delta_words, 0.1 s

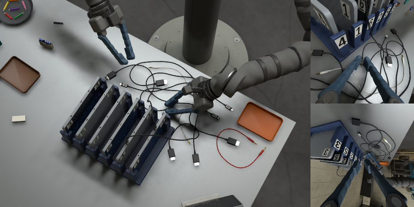R -123 1454 716, 41 64 -65, 66 29 70, 15. L 14 1576 594, -71 70 -7, -9 0 100, 9. Camera 2444, -2 93 36, 100 2 0

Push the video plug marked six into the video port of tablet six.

R right 0 L down 1 tipaway 0 close 9
